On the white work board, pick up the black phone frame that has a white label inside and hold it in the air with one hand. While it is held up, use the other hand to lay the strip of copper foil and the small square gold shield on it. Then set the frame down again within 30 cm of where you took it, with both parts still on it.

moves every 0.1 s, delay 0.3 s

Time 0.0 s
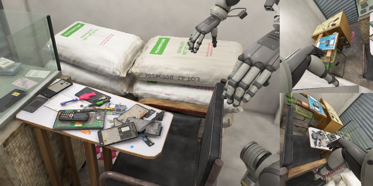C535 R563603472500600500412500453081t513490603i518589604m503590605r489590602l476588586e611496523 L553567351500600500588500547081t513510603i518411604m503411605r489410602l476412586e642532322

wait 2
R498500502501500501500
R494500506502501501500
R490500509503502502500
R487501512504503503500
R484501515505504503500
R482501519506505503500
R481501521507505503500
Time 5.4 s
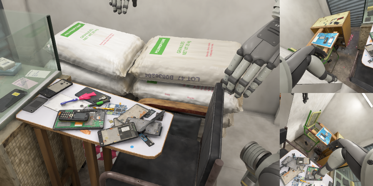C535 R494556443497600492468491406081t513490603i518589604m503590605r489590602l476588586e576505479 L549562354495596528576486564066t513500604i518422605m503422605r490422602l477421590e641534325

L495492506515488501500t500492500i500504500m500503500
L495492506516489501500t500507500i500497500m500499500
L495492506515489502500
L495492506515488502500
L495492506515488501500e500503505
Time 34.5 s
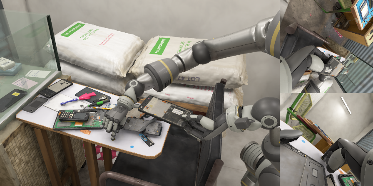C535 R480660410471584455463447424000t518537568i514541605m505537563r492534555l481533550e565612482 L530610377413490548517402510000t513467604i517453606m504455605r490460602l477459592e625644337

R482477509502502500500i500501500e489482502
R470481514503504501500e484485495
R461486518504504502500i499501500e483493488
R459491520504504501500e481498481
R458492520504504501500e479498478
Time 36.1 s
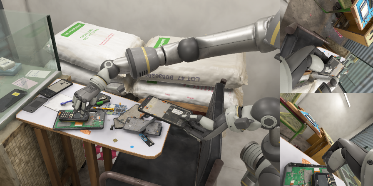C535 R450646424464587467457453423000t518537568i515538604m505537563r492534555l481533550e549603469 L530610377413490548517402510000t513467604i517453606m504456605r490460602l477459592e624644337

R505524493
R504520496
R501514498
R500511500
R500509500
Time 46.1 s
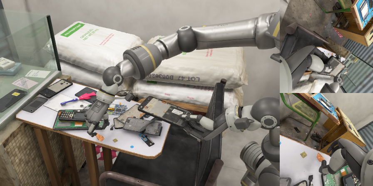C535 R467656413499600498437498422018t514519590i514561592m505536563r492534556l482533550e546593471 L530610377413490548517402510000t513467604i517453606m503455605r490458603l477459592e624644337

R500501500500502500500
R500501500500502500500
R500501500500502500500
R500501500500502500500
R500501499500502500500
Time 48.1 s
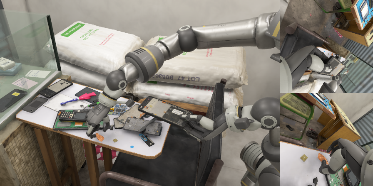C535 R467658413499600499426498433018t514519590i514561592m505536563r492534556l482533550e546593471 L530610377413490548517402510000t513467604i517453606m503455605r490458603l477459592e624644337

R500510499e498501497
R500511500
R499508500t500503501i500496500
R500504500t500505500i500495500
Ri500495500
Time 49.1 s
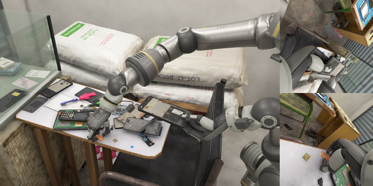C535 R467663413499600499424498435010t514523590i515555591m505536563r492534556l482533550e546595470 L530610377413490548517402510000t513467604i517453606m503455605r490458603l477459592e624644337

Rm500500497r500500497 Lt501481492r500504498
Rt501503500i501497500m500500497l501500498
Ri500497500r500500498
Rm500500498r500501498l500501498
Rt500502499
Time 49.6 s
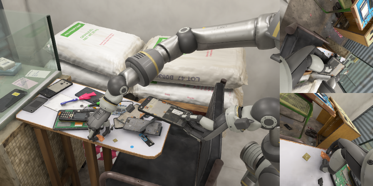C535 R467663413499600499424498435010t514523590i515553591m505536560r492534553l482533548e546595470 L530610377413490548517402510000t513467604i517453606m503455605r489458602l477459592e624644337

R501500500
R501496500
R500492500
R500488500
R503480498
R508467495500498500500
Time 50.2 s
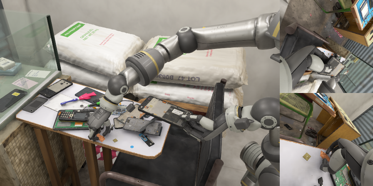C535 R467661413499600499424498435009t514524590i515553592m505536558r492535551l482534546e546594471 L530610377413490548517402510000t513467604i517453606m503455605r489458602l477459592e624644337

R511457493500496500500
R513452493500495500500
R514450492500495500500
R514450492500496500500e503480510
R515450492500496499500
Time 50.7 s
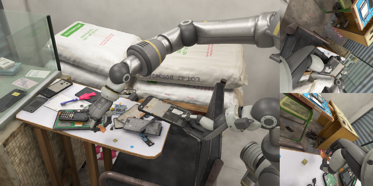C535 R472642410499600499427498432009t514524590i515553592m505536558r492535551l482534546e547587477 L530610377413490548517402510000t513467604i517453606m503455605r489458602l477459592e624644337

R514450492500495499500
R515451491500495500500
R519452489500494500500
R526458486500493499500
R533467481500491499500
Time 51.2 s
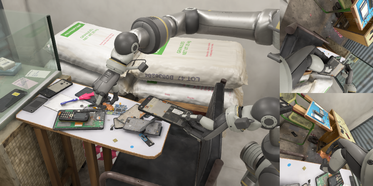C535 R479617406499600499433498426009t514524590i515553592m505536558r492535551l482534546e548578481 L530610377413490548517402510000t513467604i517453606m503455605r489458602l477459592e624644337

R539478478500489500500
R543489476499489500500e502494503
R545496475499489499500
R546500474500488499500
R538506478500490499500
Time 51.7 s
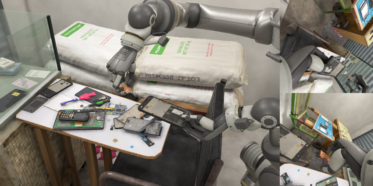C535 R499599395499600498447498415009t514524590i515553592m505536558r492535551l482534546e549574482 L530610377413490548517402510000t513467604i517453606m503455605r489458602l477459592e624644337

R523514487500494499500
R510515494500497499500
R503508497
R501502499
hold
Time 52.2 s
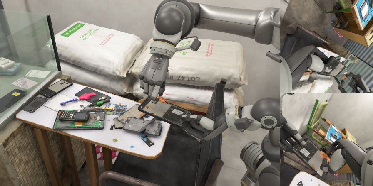C535 R515602386500600499460499408009t514524590i515553592m505536558r492535551l482534546e548575481 L530610377413490548517402510000t513467604i517453606m503455605r489458602l477459592e624644337

hold
hold
R500507502500502501500 L500499500498500499500
R500513503500504501500 L500498500497500498500
R500513502 L500498500498500498500
R500510501
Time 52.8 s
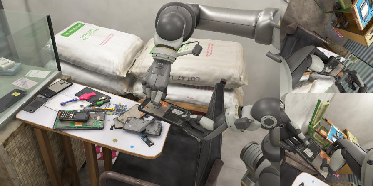C535 R516604386500600498460499408009t514524590i515553592m505536558r492535551l482534546e549576482 L530610377413490548516402510000t513467604i517453606m503455605r489458602l477459592e624644337

hold
R500501500t500501500
Rt500501500i500499500
Rt500499500i500501500
hold
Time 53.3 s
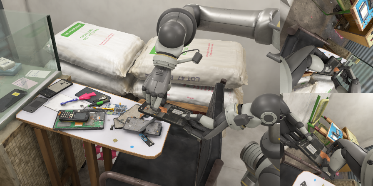C535 R516609387500600498457498410009t514524590i515553592m505536558r492535551l482534546e550577482 L530609377413494548514402513000t513467604i517453606m503455605r489458602l477459592e622643337

Rt500498500i500502500
hold
Rt500497500i500503500
Rt500499500
hold
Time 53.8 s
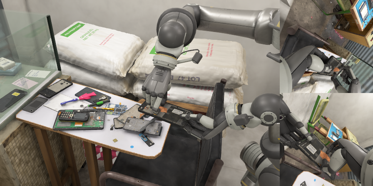C535 R516609387500600498457498410012t514522590i515555592m505536558r492535551l482534546e550577482 L530609377413494548514402513000t513467604i517453606m503455605r489458602l477459592e622643337

hold
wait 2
R500493500
R499486500500501501500
R493480504500504501500i500501500m500500502r500500502l500500501
R485479510500508500500m500500503
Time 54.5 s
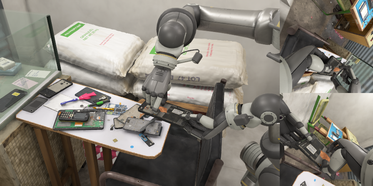C535 R516608387500600498457498410013t514521590i515557592m505536558r492535551l482534546e550576482 L530609377413494548514402513000t513467604i517453606m503455605r489458602l477459592e622643337

R475487517500513500500m500500504l500500501
R469498521500517500500r500500502l500500501e504495505
R466507523500518500500l500500501e504497505
R466514523500518500500l500500501
R470527520500516500500r500499501l501499502
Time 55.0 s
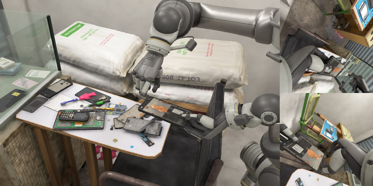C535 R506600393499600498441498419014t514521590i515558592m505536562r492534553l482534548e550574483 L530609377413494548514402513000t513467604i517453606m503455605r489458602l477459592e623643337

R474538517500512500500l500500501
R480546513501509500500l500500501
R485550510501507501500l500500501
R487551509500506501500
R486550510500506500500
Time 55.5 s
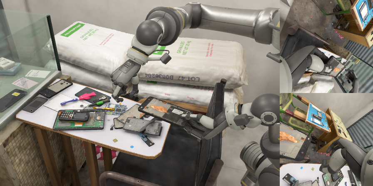C535 R489620404499600499421499439014t514521590i515558592m505536562r492533555l482533550e551577485 L530609377413494548514402513000t513467604i517453606m503455605r489458602l477459592e622643337

R486550509500506500500e497512494
R487548508500506501500e497512493
R490539507500505501500
R493528506500503500500
R496515503500502500500
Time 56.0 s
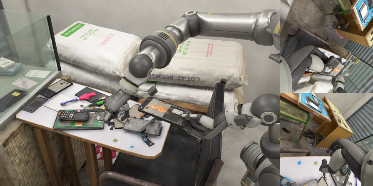C535 R482645408498600499415498447014t514521590i515558592m505536562r492533555l482533550e551585482 L530609377413494548514402513000t513467604i517453606m503455605r489458602l477459592e622643337

R498506501
hold
hold
hold
R500510499
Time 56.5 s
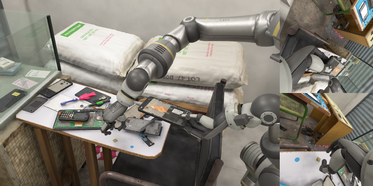C535 R480653410498600499413498450014t514521590i515558592m505536562r492533555l482533550e550588480 L530609377413494548514402513000t513467604i517453606m503455605r489458602l477459592e622643337

R501519499
R501520500
R500515500
R500511500
R500510500
R500506500
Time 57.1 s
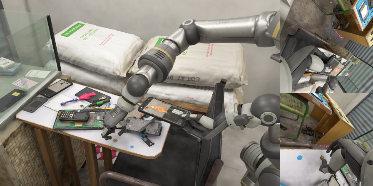C535 R480660409498600499413498450014t514521590i515558592m505536562r492533555l482533550e550591478 L530609377413494548514402513000t513467604i517453606m503455605r489458602l477459592e622643337

hold
Ri499500500
Rt500502500i499498500
Rt500505500i500495500
hold
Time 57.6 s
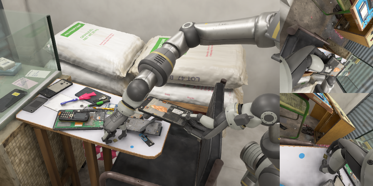C535 R480663409498600499413498450013t514521590i514558591m505536562r492533555l482533550e550592478 L530609377413494548514402513000t513467604i517453606m503455605r489458602l477459592e623643337

Ri500495500
Ri500496500
Rt500501500i500496500
Rt500502500i500496500
Rt500503500i500496500
Ri500496501
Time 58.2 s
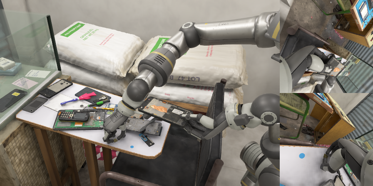C535 R480663409498600499413498450005t514526590i515551591m505536562r492533555l482533550e550592478 L530609377413494548514402513000t513467604i517453606m503455605r489458602l477459592e623643337

Rt501500500i500499500
Rt501503498i501497498m500500498r500501498l501500498
Rm500500497r500500497
Rt501505498i501495498l501500498
Rm500500497r500500498l500500498
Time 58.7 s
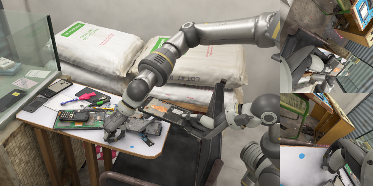C535 R480663409498600499413498450003t515527590i516549591m505536560r492534553l483533549e550592478 L530609377413494548514402513000t513467604i517453606m503455605r489458602l477459592e623643337

Rr500500498l500500498
Rm500500497r500500498l500500498
hold
R500500500t500505498m500500498r500501498l500500498
R500497500
R500493500
R500488500m500501499r499501499l500501499
R501483499500499500500
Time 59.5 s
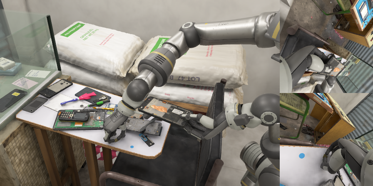C535 R480662409498600499413498450003t514527590i516548592m505536555r492534549l482533545e550592478 L530609377413494548514402513000t513467604i517453606m503455605r489458602l477459592e622643337

R505471497500497500500
R508459494500495500500
R510451493500494500500e502479509
R511448492500494499500 Lt500481492m500503499
R510447492500494499500
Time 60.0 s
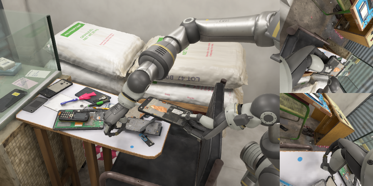C535 R482649408498600499416498447004t514527590i516548592m505537554r491535548l482534544e551587481 L530609377413494548514402513000t513467604i517453606m503455605r489458602l477459592e622643337

R510448492500494500500
R511447492500494500500
R512447492500494500500
R516450489500492500500
R521455484500489499500e496488497
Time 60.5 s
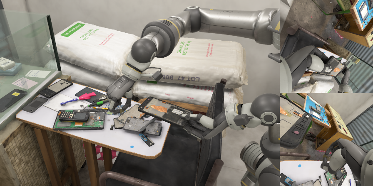C535 R488620404498600499422498437004t514527590i516548592m505537554r491535548l482534544e551578484 L530609377413494548514402513000t513467604i517453606m503455605r489458602l477459592e623643337

R529467478500485499500e495490495
R536479474500483500500
R540491471500482500500
R538500472500482499500
R528510480500487499500
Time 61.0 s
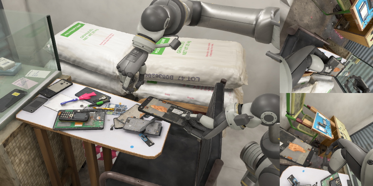C535 R502599394498600499439498421004t514527590i516548592m505537554r491535548l482534544e550573483 L530609377413494548514402513000t513467604i517453606m503455605r489458602l477459592e623643337

R516516489500492500500
R507513495
R502505498 Li499514494m501504498
hold
hold
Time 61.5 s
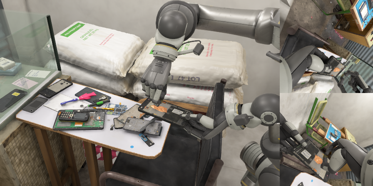C535 R515603385499600499457499410004t514527590i516548592m505537554r491535548l482534544e548575480 L530609377413494548514402513000t513467604i517453606m503455605r489458602l477459592e623643337

hold
R506504497
R513507493
R516508492499499499500
R514508493
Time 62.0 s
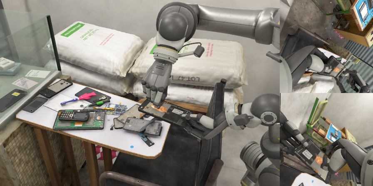C535 R517604384499600499457499410004t514527590i516548592m505537554r491535548l482534544e548576480 L530609377413494548514402513000t513467604i516453606m504455605r489459602l477459592e623643337

R509509496500500500500
R504509498
R501506500
R500502500t501503499i501496498
Rt500501500i500499500
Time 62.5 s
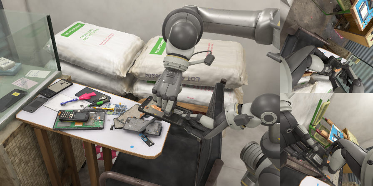C535 R523609381500600498457498410004t514527590i516548592m505537554r491535548l482534544e548577479 L530609377413494548514402513000t513467604i516453606m504455605r489459602l477459592e623643337

Rt500499500i500501500
hold
Rt500498500i500502500
hold
Rt500497500i500503500
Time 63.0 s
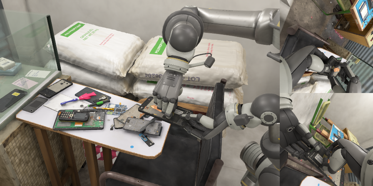C535 R523609381500600498457498410005t514526590i516549592m505537554r491535548l482534544e548578480 L530609377413494548514402513000t513467604i516453606m504455605r489459602l477459592e623643337

hold
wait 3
R500496500
R499491501500501500500
R495486505500503500500t500501500i499501500m500499503r500500502l500500501e500492501
R491484509501506499500t500502500m500500505l500500503e501490503
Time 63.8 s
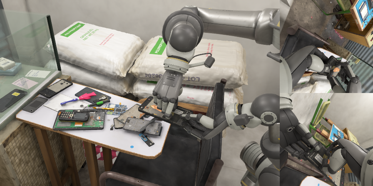C535 R523608381500600498457498410009t514523590i516552592m505537554r491535548l482534544e547577479 L530609377413494548514402513000t513467604i516453606m504455605r489459602l477459592e623643337

R489484510501507499500i499501500m500500505r500499505l500499502
R491486508501506500500m500500505
R495492505r500499504l501499503
Rr500500502
Rl501499502
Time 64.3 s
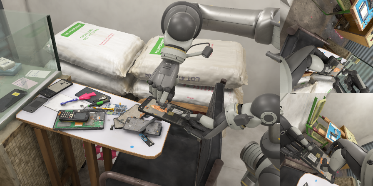C535 R518600385500600499449500414008t514525590i515554592m505537560r491534553l482533546e548574480 L530609377413494548514402513000t513467604i516453606m504455605r489459602l477459592e623643337

R500500500r500500501l500500502
Rl500500501
Rt500498504i499504505m500500504
Rt500488511i498515512m499501517r500498510l501499503
Rt501478514i500526512m498519535r499507532l501501522
Rt499471509i502528506m497546537r496537545l497520539
Rt499476502i503516501m499545524r498557533l493549533
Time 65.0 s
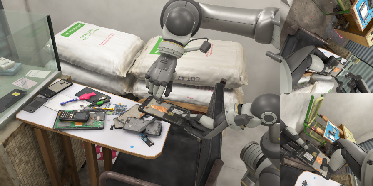C535 R518600386500600500448500414011t514524593i514557596m505536565r491534556l482533550e548573481 L530609377413494548514402513000t513467604i516453606m504455605r489459602l477459592e623643337

Rt498486499i504508499m500533508l492552513
Ri503503499m501516500r501520500l498532498
Rr501508499l500514494
R500501500500501499500t500501500i500499500m500501499r500502499l501504498
R502504498499501497500t500505501i500499500
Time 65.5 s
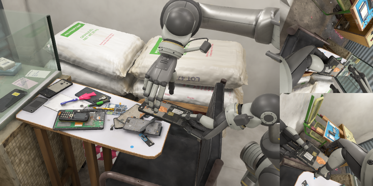C535 R518600386500600500448500414081t513490604i517588605m503585606r489585603l476579590e548573481 L530609377413494548514402513000t513467604i516453606m504455605r489459602l477459592e623643337

R505509497499500495500t500501500i500502499
R505512497499500495500 Lt499481492i500515494r501502499
R504513498498500496500
R503513499499500497500
R501511500
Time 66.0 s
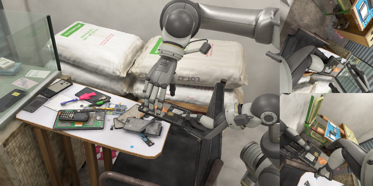C535 R519602385505600499448502415081t513492604i517583606m503588605r489588602l476586587e548575480 L530609377413494548514402513000t513467604i516453606m504455605r489459602l477459592e623643337

R500506499 Lt501481492i502516494
R500502500
hold
hold
Rt500505501i500502499m500498500r500497500l500499501
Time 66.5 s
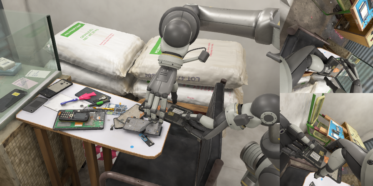C535 R520608384509600498448503415081t513491603i517584606m503588605r489588602l476586587e548576481 L530609377413494548514402513000t511467604i514454606m504455605r489459602l477459592e623643337

Rt500509501i500499499m500494500r500494500l500496502
Ri500499499r500494500 Li503516493r500501500
Rt500506500m500494500r500494500
Rt500499500i500503499m500494500r500494500
Rt500499500i500507498m500495500r500494500
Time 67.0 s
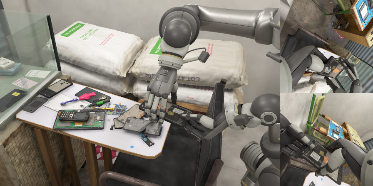C535 R520608384509600498448503415071t513498604i517580607m503583605r489583602l476583588e548576481 L530609377413494548514402513000t511467604i514454606m504455605r489458602l477459592e623643337

Rm500495500r500494500
Rm500495500r500494500
Rm500495500r500499500
Rt500507501i501500500m500499500r500502500l500497501
Rt500516501i500496501m500499500l500495502
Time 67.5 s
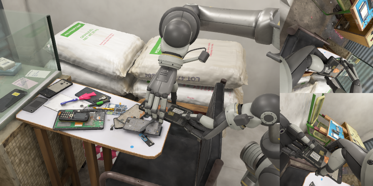C535 R520608384508600498448502415072t513496604i517585606m503576605r489575602l476582589e548576481 L530609377413494548514402513000t511468604i514454606m504455605r489458602l477459592e623643337

Rt500522501i500492502m500497500
Rm500494499r500497500
Rm500491499r500494501
hold
Lt502481492i503515494r500502499
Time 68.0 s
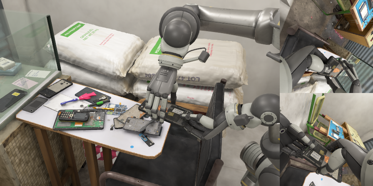C535 R520608384509600498448503415065t512501605i517580607m503578605r489578602l476578591e548576481 L530609377413494548514402513000t511468604i514454606m504455605r489458602l477459592e623643337

Rr500496500
Rm500492500 Lt501485494i500511495m500503498
Lt497494498i494505498m500501500r501500500
Lt496499500i494499500m500499501r500499500
Lt497500500m500498501r500498500l500499500
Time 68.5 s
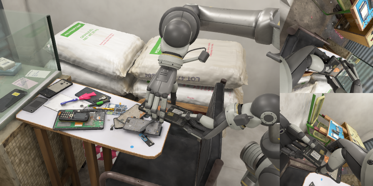C535 R520608384508600497448502415065t514501605i517580607m503577605r489577602l476577591e548576481 L530609377413494548514402513001t515468605i520454606m504456604r489459602l477459592e623643337

Lt498500500i499499500m500498500l500498500
Lt499500499r500498500l500498500
Rt498517500i500496501r501496500 Lt499503499i498498499m500497499r500496500l500496500
Lt500507499i499492499m500494500r500492500l499492500
Lt500509500i500490499m500491500r501491500l500487500
Lt501507500m500491500r500489500
